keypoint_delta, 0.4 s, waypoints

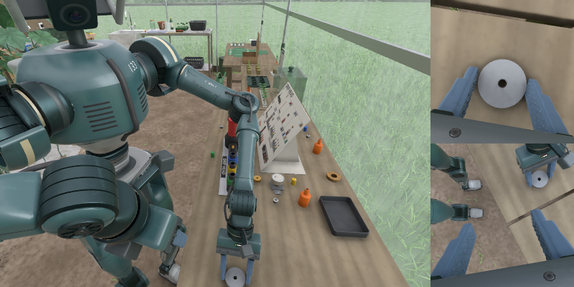R -97 345 230, 15 90 40, 94 -1 -35, 66. L 48 630 292, -8 90 -42, -98 0 17, 56. Base. Camera 648, -1 56 83, 100 1 0

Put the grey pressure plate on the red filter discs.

R500500500500500499500500499 L500494501510501498491501502 B500500500
